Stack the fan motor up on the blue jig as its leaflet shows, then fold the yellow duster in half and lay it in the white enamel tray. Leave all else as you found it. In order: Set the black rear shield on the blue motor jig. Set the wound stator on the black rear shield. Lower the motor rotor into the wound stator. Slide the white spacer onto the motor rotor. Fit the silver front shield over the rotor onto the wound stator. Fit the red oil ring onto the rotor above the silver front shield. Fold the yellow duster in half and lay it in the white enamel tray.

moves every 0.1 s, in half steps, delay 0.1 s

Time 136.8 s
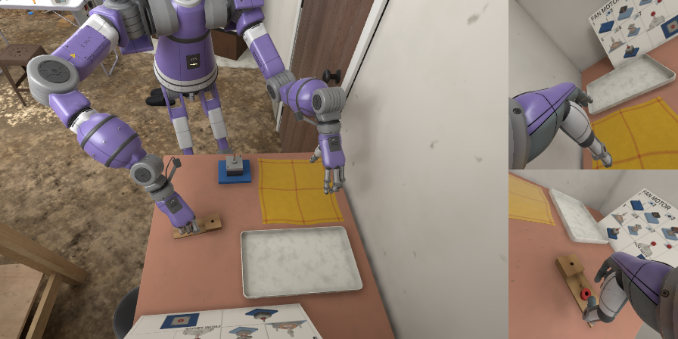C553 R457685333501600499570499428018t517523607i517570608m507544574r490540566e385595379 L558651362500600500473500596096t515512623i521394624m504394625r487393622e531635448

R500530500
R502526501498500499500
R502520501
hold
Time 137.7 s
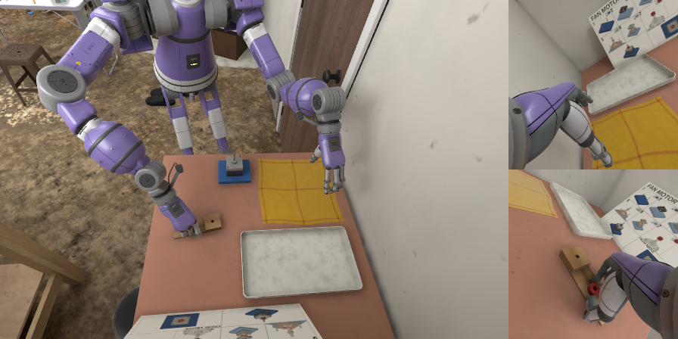C553 R457691333501600498570498428013t517527606i518566608m507544574r490540566e386599380 L558651362500600500473500596096t515512623i521394624m504394625r487393622e531635448

Ri500495500
Rt500501500i500495500
Rt500502500i501495500
R500502500t499499500i500499500
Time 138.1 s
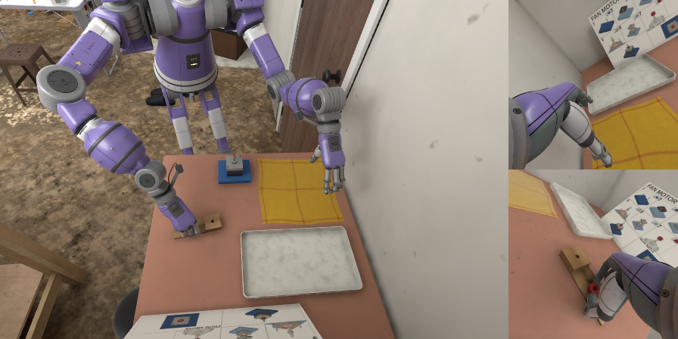C553 R457691333501600498570498428009t518528607i518562608m507544574r490540566e386599380 L558651362500600500473500596096t515512623i521394624m504394625r487393622e531635448

Rt500501499i500498499m500500499r500500499
R500504500t500503498i500497498m500500497r500500497
hold
Rt501504499i501496499m500500497r500500497
Rm500500497r500500497
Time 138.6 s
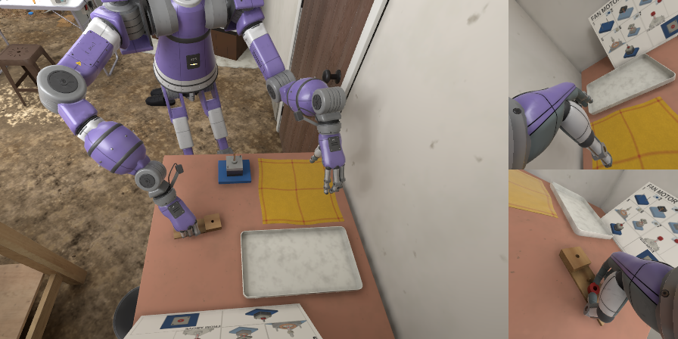C553 R457691333501600498570498428008t518530606i518561607m507544572r490540563e386599380 L558651362500600500473500596096t515512623i521394624m504394625r487393622e531635448

Rm500500497
Rt500502499m500500497r500500497
hold
Rm500500497r500501498
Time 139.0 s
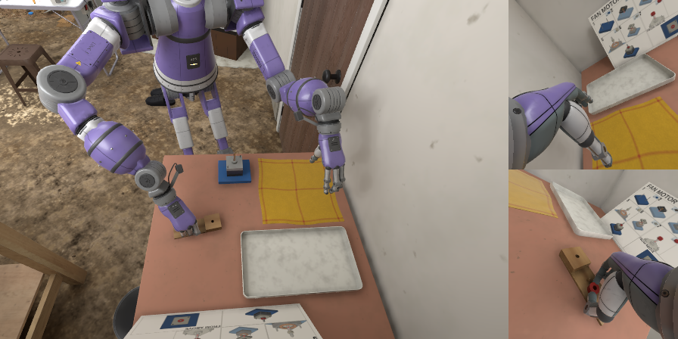C553 R457691333502600498570498428007t518531606i518562608m507544568r490540559e386599380 L558651362500600500473500596096t515512623i521394624m504394625r487393622e531635448

hold
R500498500
R500494500m500501498r500501499
R501488498
R500482500
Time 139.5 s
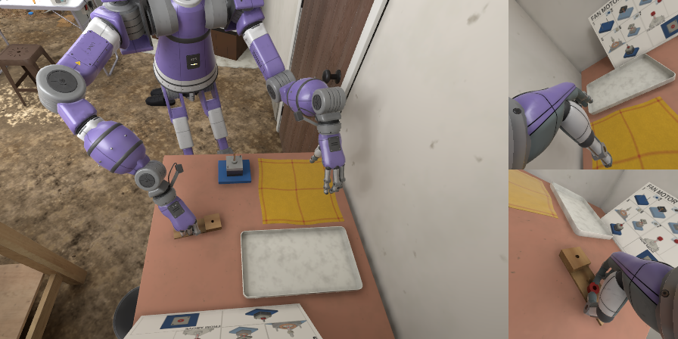C553 R457690333501600498570498428008t518531607i518562608m507544565r490542558e386599380 L558651362500600500473500596096t515512623i521394624m504394625r487393622e531635448

R505474507
R512468520
R524462540500498500500
R535458562500496500500
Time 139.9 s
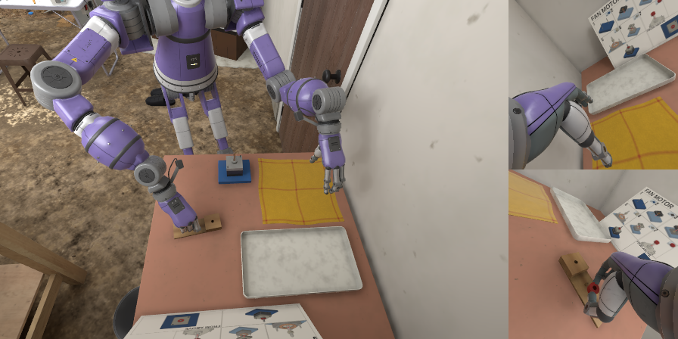C553 R459685335501600498570498428008t518531607i518562608m507545564r490542558e383596380 L558651362500600500473500596096t515512623i521394624m504394625r487393622e531635448

R545456574500496500500
R550454581500496500500e504484497
R552456582502496501500e514482494
R552456585502494501500e522488493
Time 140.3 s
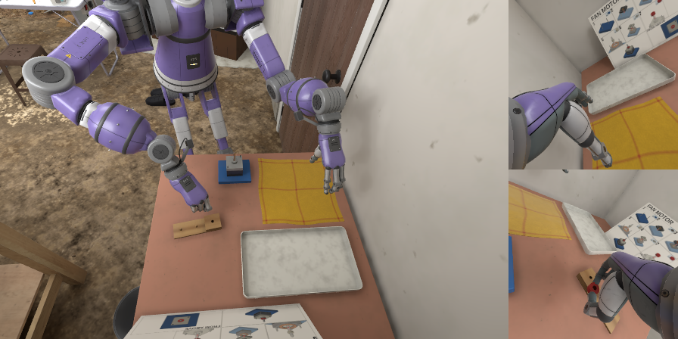C553 R468675351502600498572497431008t518531607i518562608m507545564r490542558e384593380 L558651362500600500473500596096t515512623i521394624m504394625r487393622e531634448

R551460584e524490493
R551462584500494500500e534490491
R551464586e541490490
R554464590500494500500e550492491
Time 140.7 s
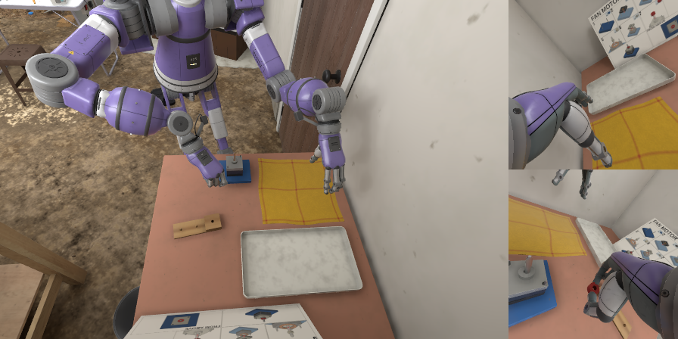C553 R478667368501600498574498433008t518531607i518562608m507545564r490542558e390591378 L558651362500600500473500596096t515512623i521394624m504394625r487393622e531634448

R550468581e552494491
R542478570502496501500e551498493
R533486556e543500496
R524496540e533504497
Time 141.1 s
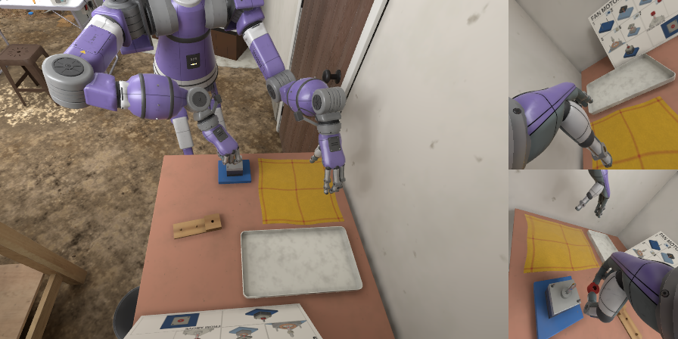C553 R488661384501600499576498435008t518531607i518562608m507545564r490542558e401591377 L558651362500600500473500596096t515512623i521394624m504394625r487393622e531635448

R514502521500498500500e519504499
R506504510e507504499
hold
hold
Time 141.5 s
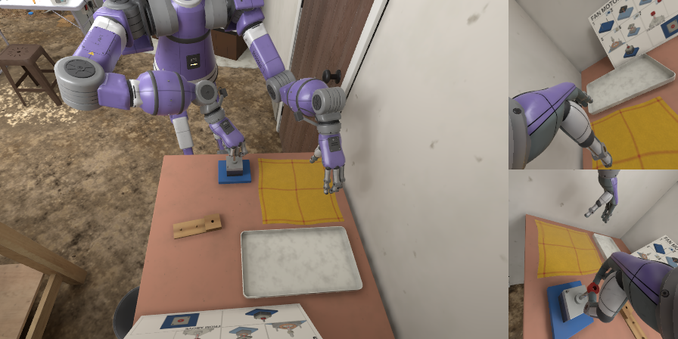C553 R490661388501600499577498436008t518531607i518562608m507545564r490542558e403591377 L558651362500600500473500596096t515512623i521394624m504394625r487393622e531634448

hold
hold
R498502499
R497504501
R499508502
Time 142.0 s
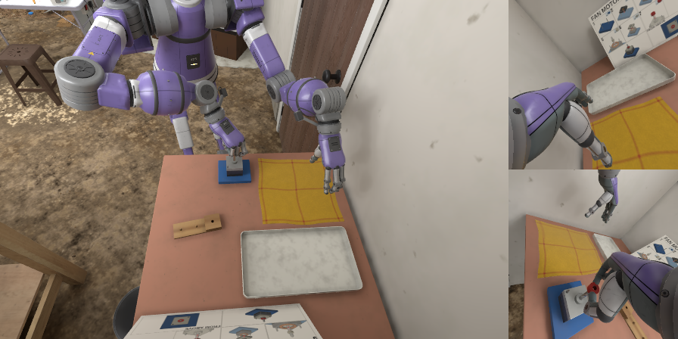C553 R490662388501600499577498436008t518531607i518562608m507545564r490542558e403592377 L558651362500600500473500596096t515512623i521394624m504394625r487393622e531635448

R500512500
R500512500
R500512500
R500508500
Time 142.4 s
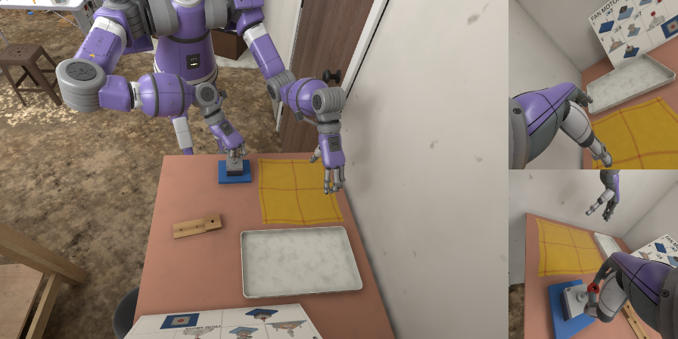C553 R490664388501600499577498436008t518531607i518562608m507545564r490542558e403593377 L558651362500600500473500596096t515512623i521394624m504394625r487393622e531635448

R500506500
hold
hold
hold
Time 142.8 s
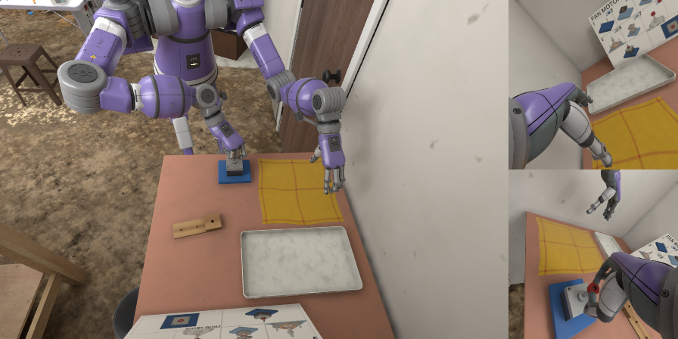C553 R490665388501600499577498436008t518531607i518562608m507545564r490542558e403594377 L558651362500600500473500596096t515512623i521394624m504394625r487393622e531635448

R500510500
R500522500
R500532500
R500534500e504518502
R500528500e504514502
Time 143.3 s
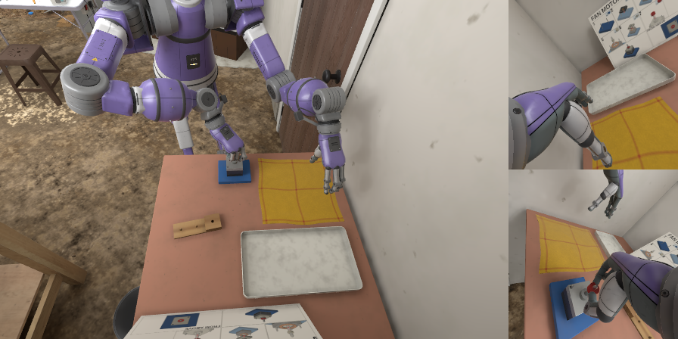C553 R490669388501600499577498436008t518531607i518562608m507545564r490542558e404598377 L558651362500600500473500596096t515512623i521394624m504394625r487393622e531635448

R500518500e502508501
hold
hold
hold
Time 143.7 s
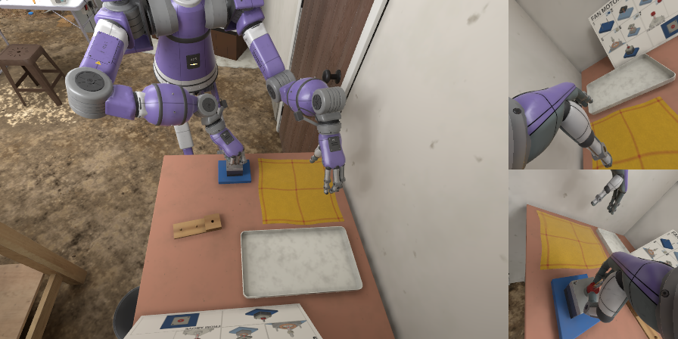C553 R490673388501600499577498436008t518531607i518562608m507545564r490542558e404599377 L558651362500600500473500596096t515512623i521394624m504394625r487393622e531634448

R500502500t500501499i500496498
Ri500499500
Rt500499500i500501500
Rt500498500i500501500
Rt500497500i500502499
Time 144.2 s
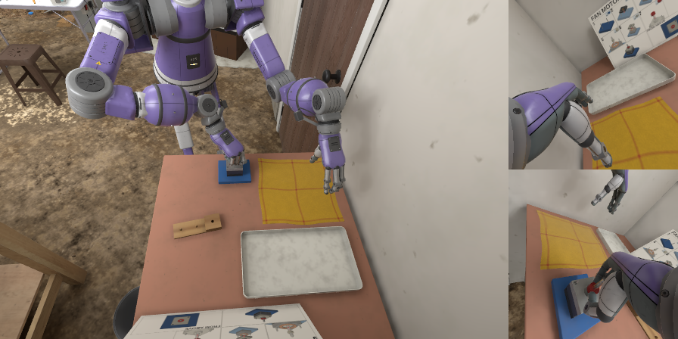C553 R490673388501600499577498436009t518530607i518563609m507545564r490542558e404599378 L558651362500600500473500596096t515512623i521394624m504394625r487393622e531634448

R500498500t500497501i500502500
R500484500t499495501i499506500m500500502r500500501
R500464500t499495500i499507500m500499505r500499504
R500444500t499497499m500499507r500499506
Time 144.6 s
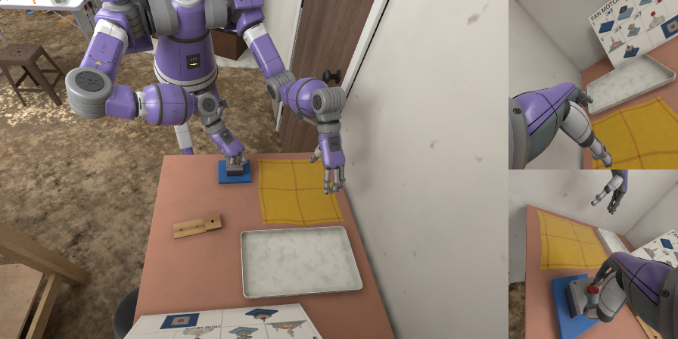C553 R490671388501600499577498436016t518525607i517567608m507545565r490542558e404597377 L558651362500600500473500596096t515512623i521394624m504394625r487393622e531634448

R500432500m500499507e493454496
R500432500r500499504e495452497
R500442500m500500503e495458497
R500468500500500500500i500499500r500500502
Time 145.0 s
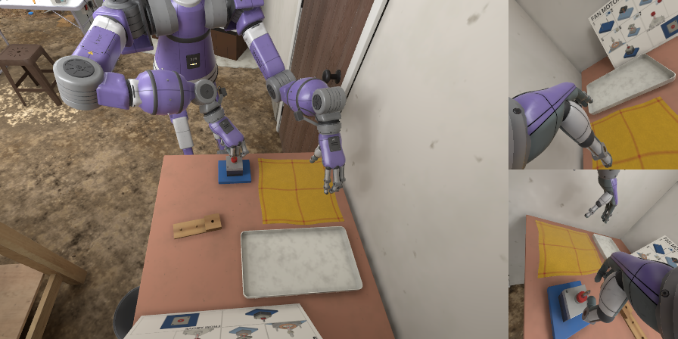C553 R490658388501600498577498436019t517523606i517571608m507543573r490540564e402588377 L558651362500600500473500596096t515512623i521394624m504394625r487393622e531635448

Rr500500501
R500498500
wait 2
Rt500498504i499504505m499500504r500500501
Rt501489514i500515515m498505523r500498513
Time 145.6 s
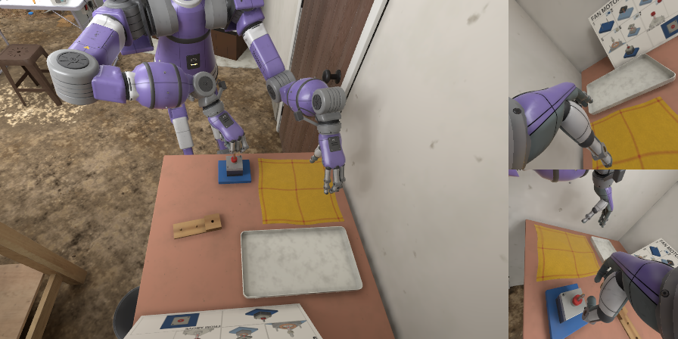C553 R490655388501600498577498436019t517523606i517570608m507544574r490540566e402587377 L558651362500600500473500596096t515512623i521394624m504394625r487393622e531635448

Rt502476517i501527516m498528544r498511539
Rt498469512i502529510m499552545r497547554
Rt498476504i502516502m502552528r496564541
Rt497488499i502505500m499534508r499549517
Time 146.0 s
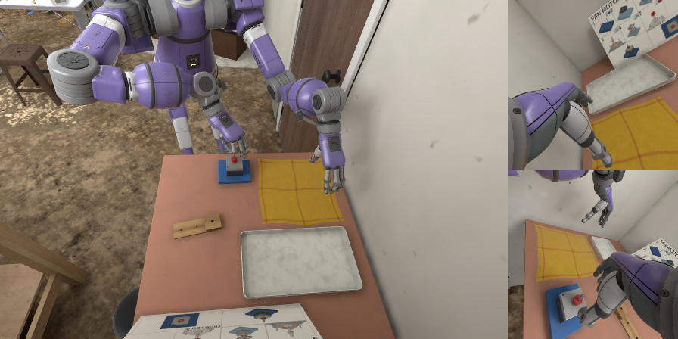C553 R490655388501600498577498436079t517496624i518602625m505578623r487563616e402587377 L558651362500600500473500596096t515512623i521394624m504394625r487393622e531635448

Rt499495499i502502500m499517500r501526500
Ri502502500m499510500r501512498
hold
Rm500503500
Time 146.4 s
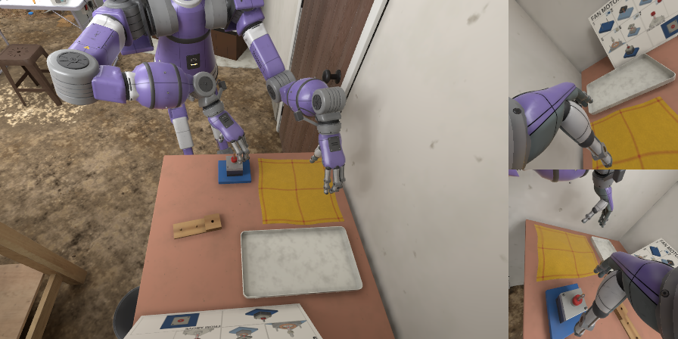C553 R490655388501600498577498436096t515488623i521606624m504605626r488605622e402587377 L558651362500600500473500596096t515512623i521394624m504394625r487393622e531635448

R504498497500502500500t500503501i500498501m500497500r500497500 L502502501t500498501i500502501m500503500r500503500
R517492489500510500500t500508501i500495501m500495499r500494500 L512516507500502500500t500496501i500505501m500505500r500505500
R535488478500522500500t500508501m500496500 L525532513t500496501m500505500r500505500
R556500467500534500500i500494501m500495500r500495500 L540552523498504499500t500494501i500506500m500505500r500505500
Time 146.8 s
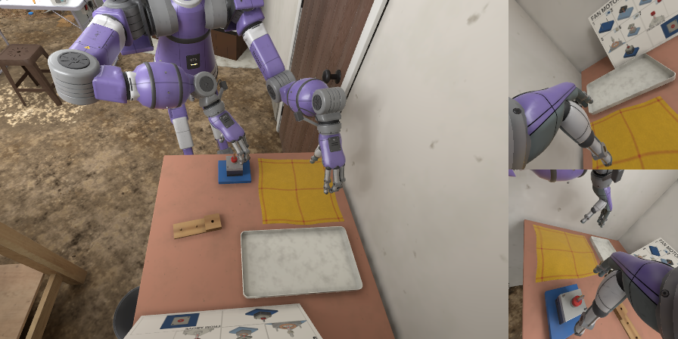C553 R492654387501600498574498432094t516493624i521602625m504602625r488602621e406587377 L559653362500600500474500597096t515509624i521398625m504397625r488397622e532636450

R570520458500542500500t499504501i500498501m500498501r500496500e588518509 L547564527498506499500t500497501i500501500m500501500r500504500
R577544453500548500500t500510502i500494501m500496500e598532516 L554576531498508499500t500490502i500505501m500502500
R575558454500550500500t500501501i500501500m499500500e602544525 L555578529497508501500t500499500i500501500m500502500
R571574456500554500500t500506501i500498500m500498500e604558535 L548578528t500495501i500505501r500501500
